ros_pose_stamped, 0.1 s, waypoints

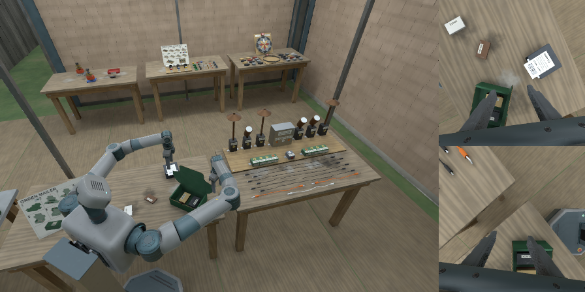R 707 -262 201, -2 0 -100, -98 18 2, 72. L 714 130 273, -3 6 -100, 94 35 -1, 72. Base. Camera -224 -714 1474, 69 32 -65, 41 -91 -1
right_pose: {position: {x: 0.7070, y: -0.2625, z: 0.2013}, orientation: {x: 0.642, y: -0.767, z: -0.006, w: 0.006}}
right_gripper: {position: 0.0722}
left_pose: {position: {x: 0.7136, y: 0.1299, z: 0.2729}, orientation: {x: -0.569, y: -0.822, z: -0.016, w: 0.029}}
left_gripper: {position: 0.0722}
base: {forward: 0.0000, left: 0.0000, turn_left: 0.000}

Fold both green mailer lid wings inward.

right_pose: {position: {x: 0.7071, y: -0.2627, z: 0.2016}, orientation: {x: 0.639, y: -0.769, z: -0.005, w: 0.005}}
left_pose: {position: {x: 0.7202, y: 0.1518, z: 0.2060}, orientation: {x: -0.717, y: -0.696, z: -0.021, w: 0.035}}
base: {forward: -0.0001, left: 0.0001, turn_left: -0.001}
